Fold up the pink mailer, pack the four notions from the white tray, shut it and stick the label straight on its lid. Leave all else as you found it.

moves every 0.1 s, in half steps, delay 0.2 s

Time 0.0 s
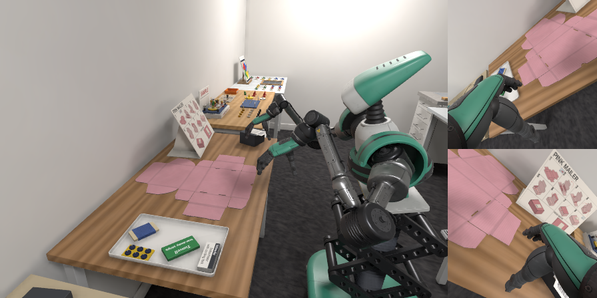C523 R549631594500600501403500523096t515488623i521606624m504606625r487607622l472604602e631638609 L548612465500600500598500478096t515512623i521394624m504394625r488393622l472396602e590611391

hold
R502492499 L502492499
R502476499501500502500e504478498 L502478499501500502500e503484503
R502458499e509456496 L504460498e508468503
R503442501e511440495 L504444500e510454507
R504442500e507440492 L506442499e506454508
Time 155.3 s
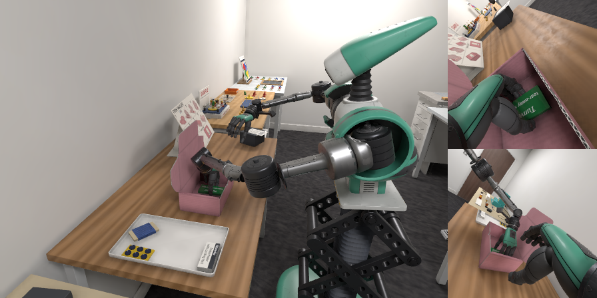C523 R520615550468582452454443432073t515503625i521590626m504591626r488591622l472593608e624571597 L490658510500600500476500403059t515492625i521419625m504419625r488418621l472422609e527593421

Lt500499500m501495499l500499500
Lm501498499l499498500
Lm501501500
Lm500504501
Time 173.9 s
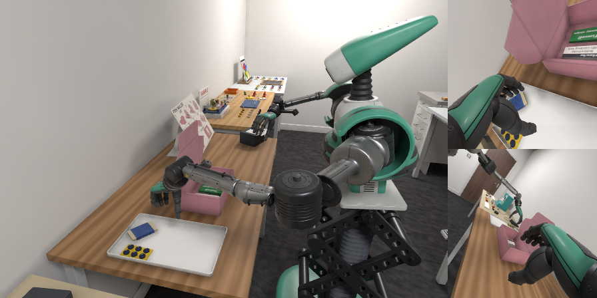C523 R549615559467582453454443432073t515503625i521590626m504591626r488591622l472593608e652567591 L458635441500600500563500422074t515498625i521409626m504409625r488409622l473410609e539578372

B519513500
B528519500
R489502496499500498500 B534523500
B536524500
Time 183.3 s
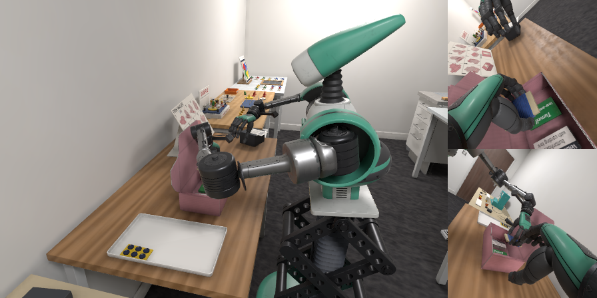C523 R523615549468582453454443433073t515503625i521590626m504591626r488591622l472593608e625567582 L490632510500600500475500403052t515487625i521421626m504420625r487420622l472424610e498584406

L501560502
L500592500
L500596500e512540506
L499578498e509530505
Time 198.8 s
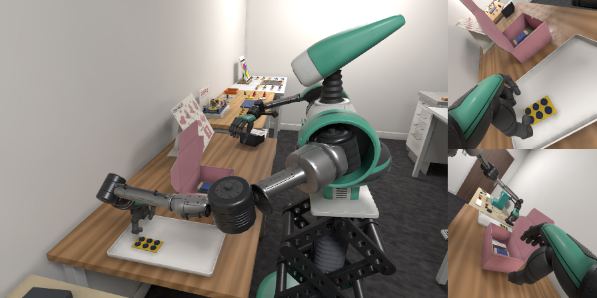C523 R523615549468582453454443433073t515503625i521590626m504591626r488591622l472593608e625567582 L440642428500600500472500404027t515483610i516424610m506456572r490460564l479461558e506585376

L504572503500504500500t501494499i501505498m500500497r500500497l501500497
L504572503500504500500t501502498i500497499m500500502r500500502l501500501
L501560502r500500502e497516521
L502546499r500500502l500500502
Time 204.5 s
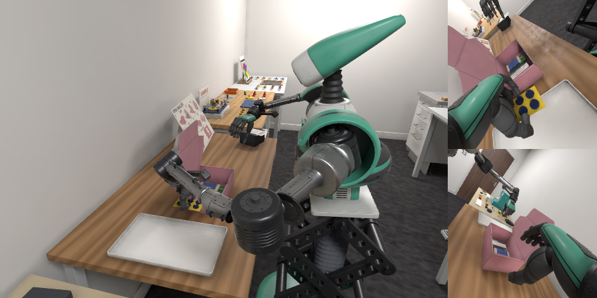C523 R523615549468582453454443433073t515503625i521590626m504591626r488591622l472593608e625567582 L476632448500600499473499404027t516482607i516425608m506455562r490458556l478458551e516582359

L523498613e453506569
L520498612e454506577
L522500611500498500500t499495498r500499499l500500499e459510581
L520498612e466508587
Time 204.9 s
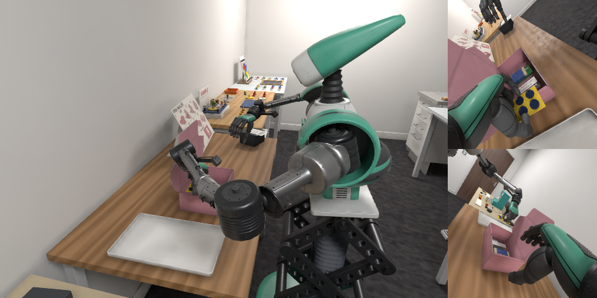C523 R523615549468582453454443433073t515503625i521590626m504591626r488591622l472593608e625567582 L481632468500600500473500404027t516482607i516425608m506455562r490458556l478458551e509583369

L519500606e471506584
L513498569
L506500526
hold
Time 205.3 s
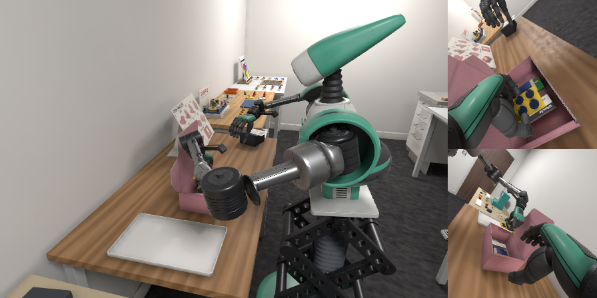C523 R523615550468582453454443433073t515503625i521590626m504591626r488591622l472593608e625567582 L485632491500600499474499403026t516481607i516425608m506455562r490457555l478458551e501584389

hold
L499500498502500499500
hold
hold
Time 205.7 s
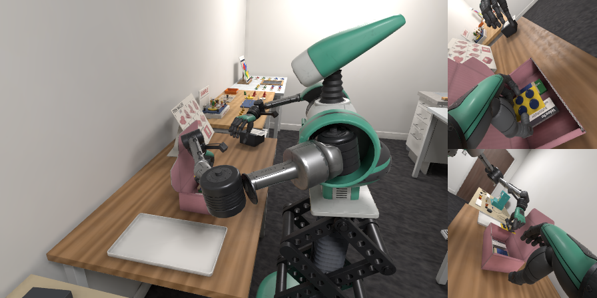C523 R523615549468582453454443433073t515503625i521590626m504591626r488591622l472593608e625567582 L485632490500600500474500403026t516481607i516425608m506455562r490457555l478458551e501585389

L498532501
L498564501
L498584501
L496580502
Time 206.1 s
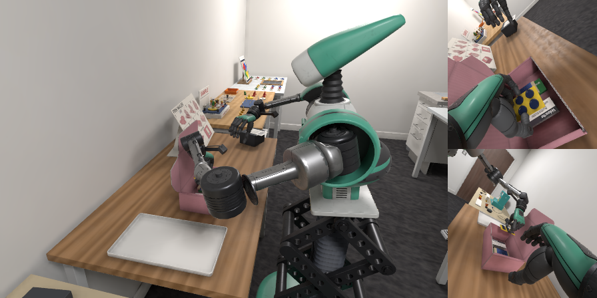C523 R523615549468582453454443433073t515503625i521590626m504591626r488591622l472593608e625567582 L485639491500600500474500403026t516481607i516425608m506455562r490457555l478458551e501588389

L496568502e506524508
L498554501e504516505
L499538498
L502530499t500497499i501505499
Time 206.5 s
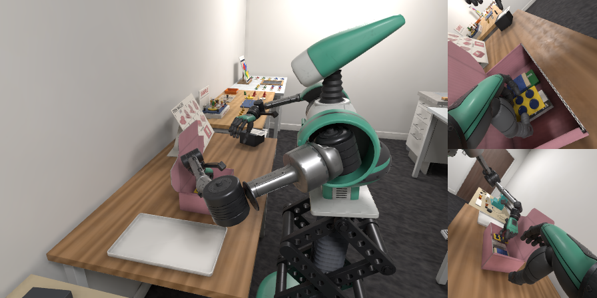C523 R522615549468582453454443433073t515503625i521590626m504591626r488591622l472593608e625567582 L484653491500600500474500403026t516481607i516425608m506455562r490457555l478458551e503593391

L500516500t500499500i500502500
L500506500t500501500i500499500
Lt499501501i500498500
Lt499502501i500497500
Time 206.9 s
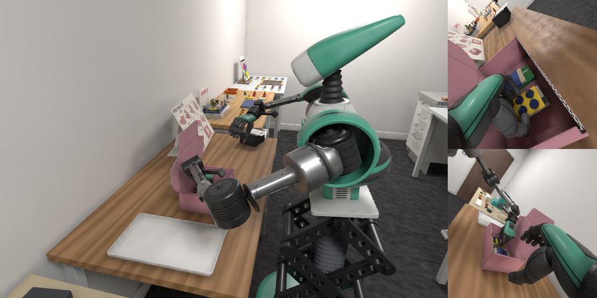C523 R522615549468582453454443433073t515503625i521590626m504591626r488591622l472593608e625567582 L484657491500600500474500403027t516481607i516425608m506455562r490457555l478458551e503595392

Lt499506505i499494504m500501504r500501502l500501501
Lt500507506i499494507m500501506r500502506l501502505
Lr500502504l501501504
Lm500500506r500500505l500500505
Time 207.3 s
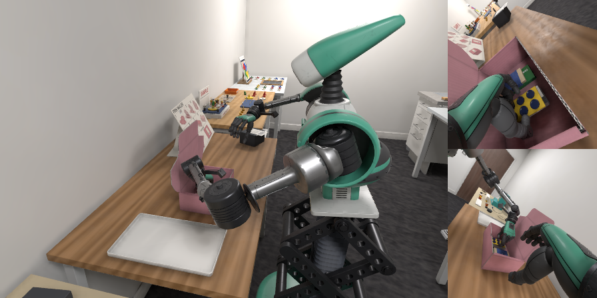C523 R523615549468582453454443433073t515503625i521590626m504591626r488591622l472593608e625567582 L484657491500600500474500403033t515485610i516420611m506455564r490458556l478459551e503595391

Lt500501502m500500505r500501505l500501504
Lt500501501m500501505l501501504
Lr500501503
Lr500500502
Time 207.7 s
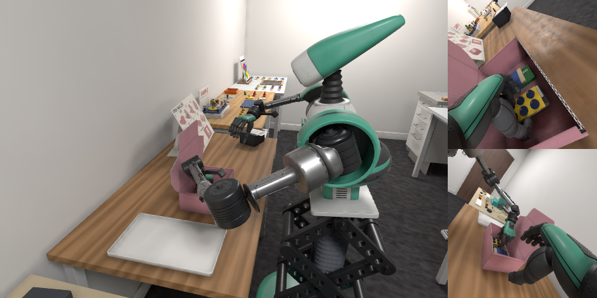C523 R523615549468582453454443433073t515503625i521590626m504591626r488591622l472593608e625567582 L484657491500600500474500403038t515489614i515417615m506456572r490459563l478461557e503595391

Ll500500501
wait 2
L500454500
L500410500
L500382500
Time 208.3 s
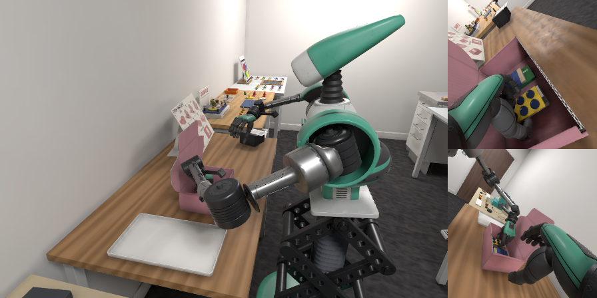C523 R522615549468582453454443433073t515503625i521590626m504591626r488591622l472593608e625567582 L484655491500600500474500403038t515490614i515417615m506457574r490460566l479461560e503594391

L501386493t500501501i500499501e489450485
L497398470508496498500e501458460
L492414442514494498500t500502503i500498503
L489442410522490494500
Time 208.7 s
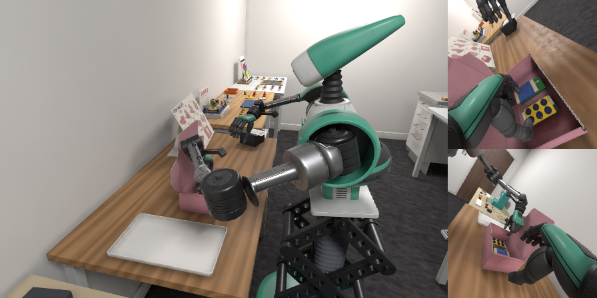C523 R523615549468582453454443433073t515503625i521590626m504591626r488591622l472593608e625567582 L484634490500600501474501403039t515490615i515416616m506457574r490460566l479461560e501587389

L488464391528490493500t500502503i500498504
L486478383530488493500t500501503
L486480381531488492500t500501502i500498503
L482480387532484487500t500501504i500498503e582486406
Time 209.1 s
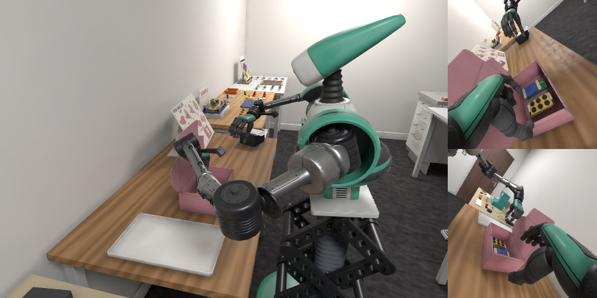C523 R522615549468582452454443433073t515503625i521590626m504591626r488591622l472593608e625567582 L482623473502598517481518403043t515493618i515414620m506457574r490460566l479461560e508584370

L475480395531482481500t500502503i500498503e573480426
L464480415530478470500t499502504i500498503
L458482436529476462500t500502502
L457486456524474458500t502503502i500498502
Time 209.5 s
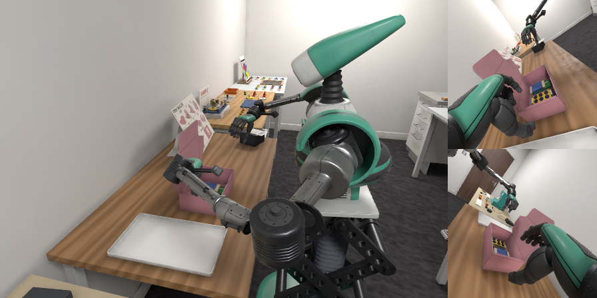C523 R523615549468582453454443433073t515503625i521590626m504591626r488591622l472593608e625567582 L478618451508592539495539408046t515495622i515411623m506457574r490460566l479461560e525582351

L457486470522474457500t503503501
L458488478521476455500t500503500i500498500
L458488482522476452500i500498500
L459490484520476453500t498502500e498526510
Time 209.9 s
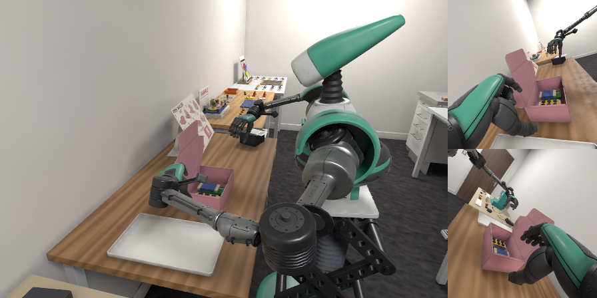C523 R522615549468582453454443433073t515503625i521590626m504591626r488591622l472593608e625567582 L470614444524579557524552418051t517498624i515408626m506457574r490460566l479461560e529583348

L460490486520476453500e501532511
L460490486520476453500t500503500i500498500e502536510
L460490486520476453500i500498500e504534509
L461490488518476454500t500503500i500497500e506534508
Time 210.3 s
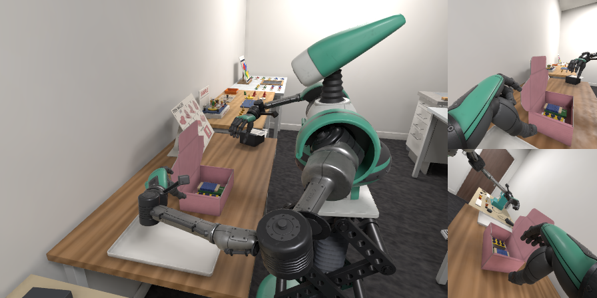C523 R523615549468582453454443433073t515503625i521590626m504591626r488591622l472593608e625567582 L463611441536559572554550432054t515500624i515406625m506457574r490460566l479461560e529587349

L461488488519476456500e509532509
L463490487521476455500t500502500i500498500e511532508
L463490487521476455500t500502500i500498500e512530507
L464492488520476453500t500502500i500498500e512528506
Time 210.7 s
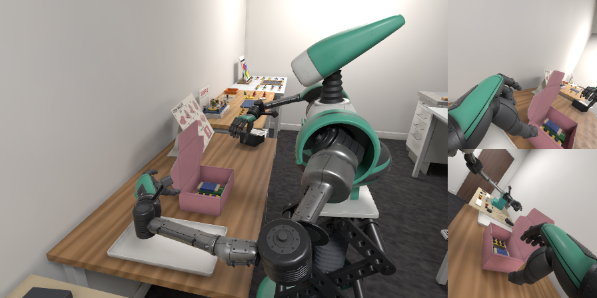C523 R522615549468582453454443433073t515503625i521590626m504591626r488591622l472593608e625567582 L455608439538536585578537449059t515504624i515403625m506457574r490460566l479461560e530594351

L464490488518476454500t500502500i500498500e513526505
L465488488520476453500t500502500i500498500e515524504
L468488489520478457500e514520502
L479492492513486472500e510512502
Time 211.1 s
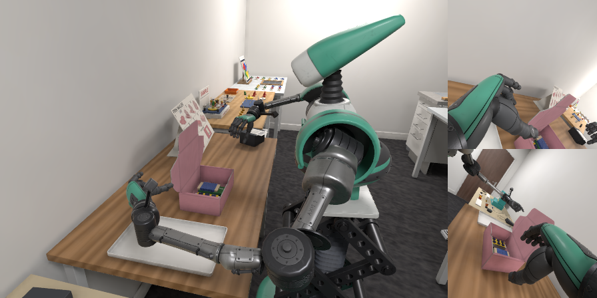C523 R522615549468582453454443433073t515503625i521590626m504591626r488591622l472593608e625567582 L446605436529509595595511470064t515506624i515399625m506457574r490460566l479461560e533601353

hold
hold
hold
hold
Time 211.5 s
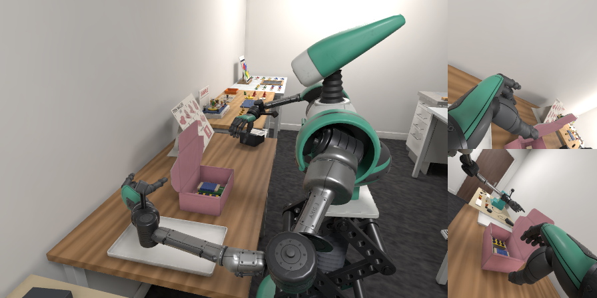C523 R523615549468582453454443433073t515503625i521590626m504591626r488591622l472593608e625567582 L443603435524500597597500476065t515507624i515399625m506457574r490460566l479461560e534603353

Lm500500501
Lt500501500i502498500m499499512r500500503l501500501
Lt500503499i504496499m498489532r499499524l502503513
Lt500504499i505496499m498460547r496474550l499491538
L500500500t500504499i504496499m498441538r496448552l493461547
Lm500448519r498441531l491434528
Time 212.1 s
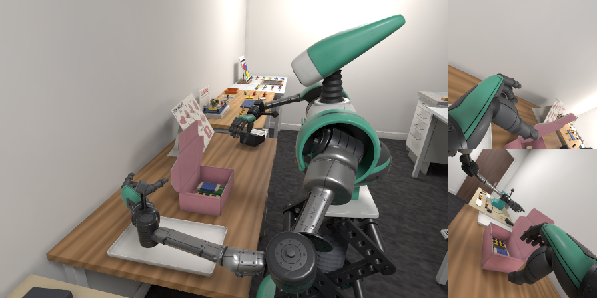C523 R523615549468582453454443433073t515503625i521590626m504591626r488591622l472593608e625567582 L443604435524500597597500476074t515510623i518396625m504446607r489459592l480464576e534603353

Lm500476502r500456507l494444505
Lm500490499r501481498l499473495
Lr501491498l501492496
Ll500496498 B498499500
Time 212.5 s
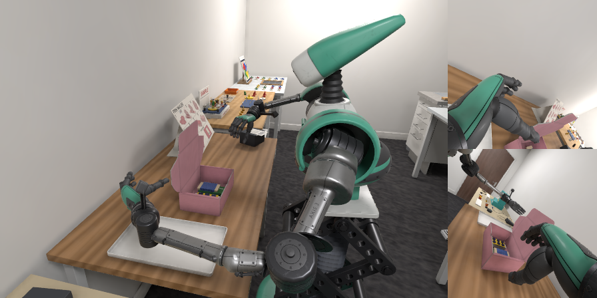C523 R523615549468582453454443433073t515503625i521590626m504591626r488591622l472593608e625567582 L443604435524500597597501476096t515512623i521394624m504398625r487399623l472401605e534603353

B491494499
B479487498
B468480497
B461475497
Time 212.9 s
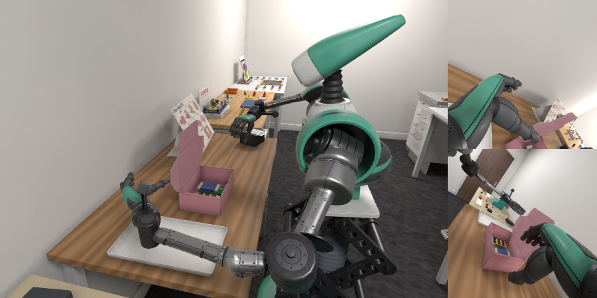C523 R525615550468582453453443433073t515503625i521590626m504591626r488591622l472593608e629567583 L445605436524499597597500476096t515512623i521394624m504394625r488394622l472395602e537603355

B459474497
B462476497
B470482497
B481488498
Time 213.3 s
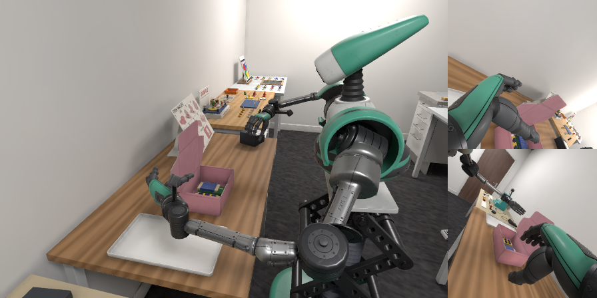C523 R546615558467582453453442433073t515503625i521590626m504591626r488591622l472593608e648567588 L466603444525500597597501475096t515512623i521394624m504394625r488394622l472395602e554603361

hold
hold
hold
hold
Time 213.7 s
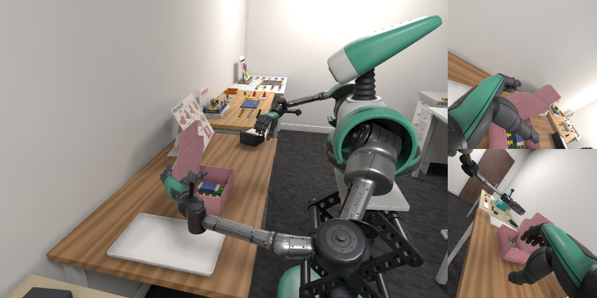C523 R552615559467582453453442433073t515503625i521590626m504591626r488591622l472593608e655567590 L471603447525500597597501475096t515512623i521394624m504394625r488394622l472395602e560603363

hold
hold
hold
hold
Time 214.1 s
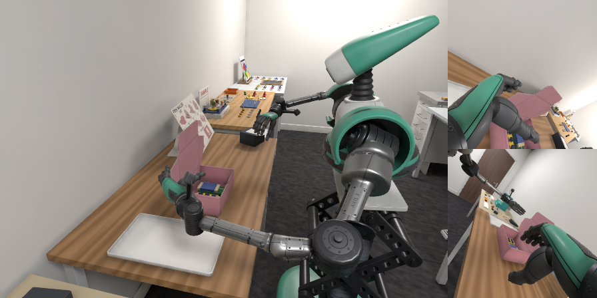C523 R551615559467582453453443433073t515503625i521590626m504591626r488591622l472593608e654567590 L470603446526500597597501474096t515512623i521394624m504394625r488394622l472395602e559603363

hold
hold
hold
R500498500
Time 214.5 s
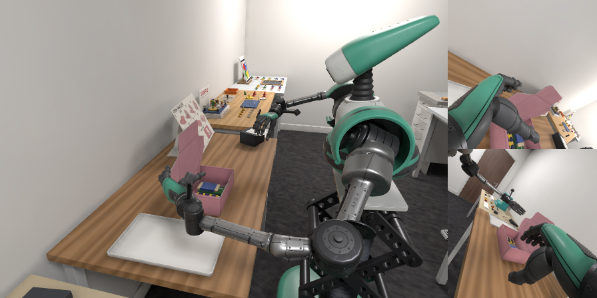C523 R551615559467582453453443433073t515503625i521590626m504591626r488591622l472593608e654567590 L470604446525500597597500475096t515512623i521394624m504394625r488394622l472395602e559603363

R492492497498502501500
R480484496495504504500
R469476495491508509500
R457468494487512511500e478494506
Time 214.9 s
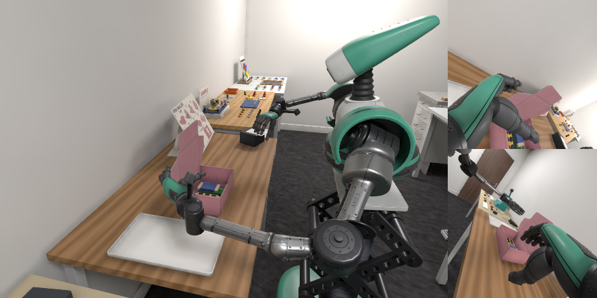C523 R549614559465581452452441435073t515503625i521590626m504591626r488591622l472593608e654567590 L470604446526500597597501475096t515512623i521394624m504394625r488394622l472395602e559603363

R447460492483514511500e478492509
R438452492481518511500e471494510
R429446492478522513500e469500509
R424442495474524511500e467504510
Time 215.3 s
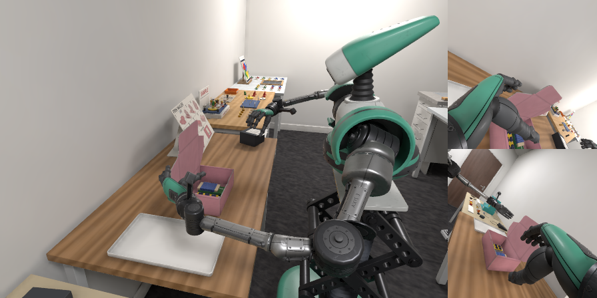C523 R539606557455573448451431446073t515503625i521590626m504591626r488591622l472593608e649566592 L470604446525500597597500475096t515512623i521394624m504394625r488394622l472395602e559603363

R419446498470528508500e463508511
R415446499467530505500e461510512
R415452504463534502500
R417464507461534497500
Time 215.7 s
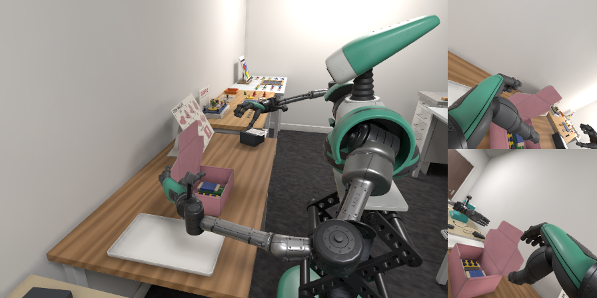C523 R524595556443561444448421467073t515503625i521590626m504591626r488591622l472593608e644567594 L470603446525500597597501475096t515512623i521394624m504394625r488394622l472395602e559603363

R420478510459534489500e456520506
R426494512460534482500e460532504 Le500504500
R436514509460532473500e467542501
R441532511456530466500e468550498
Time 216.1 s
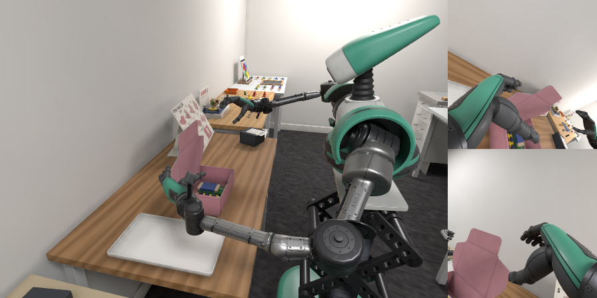C523 R506589558433548444440420504073t515503625i521590626m504591626r488591622l472593608e633571596 L470604446526500597597500474096t515512623i521394624m504394625r488394622l472395602e559603363

R452556506453526459500
R470564499457516457500
R488564490459506458500e490558489
R505562482460500459500e497562486
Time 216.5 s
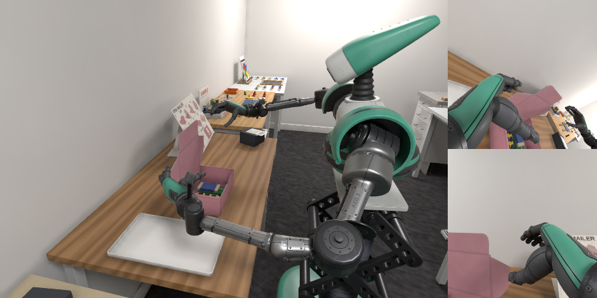C523 R497596558435548441427440532073t515503625i521590626m504591626r488591622l472593608e628579595 L470604446525500597597500475096t515512623i521394624m504394625r488394622l472395602e560603363

R521558474457492463500e506564481
R530544474458486469500e513554480
R538532473458482474500e517550480
R542518477457480481500
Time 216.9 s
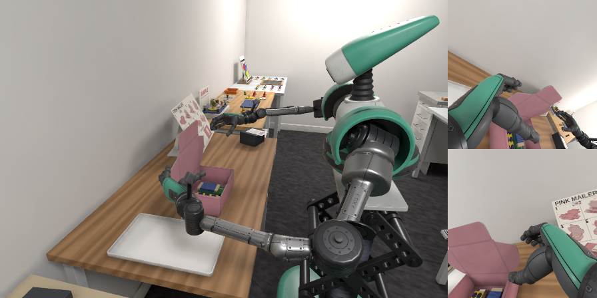C523 R501609553452544424412478543073t515503625i521590626m504591626r488591622l472593608e628593592 L470603446525500597597501475096t515512623i521394624m504394625r488394622l472395602e560603363

R545504482459482489500
R547494491462482494500e528536480
R547486495466484499500e528528480
R544482503468486502500e526526481
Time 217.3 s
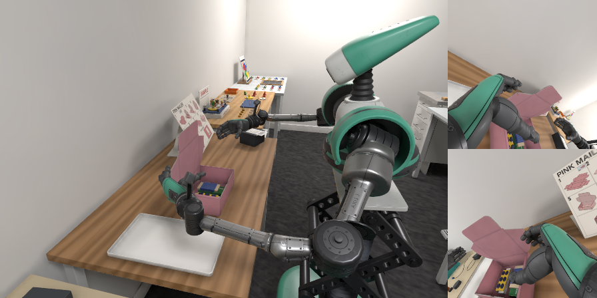C523 R510610549466525409406498534073t515503625i521590626m504591626r488591622l472593608e633602587 L470604446526500597597500474096t515512623i521394624m504394625r488394622l472395602e560603363

R539480507474490506500e524522481
R533484508478492506500e520518486
R525484510483494506500e514512488
R520490508487496504500e509510491
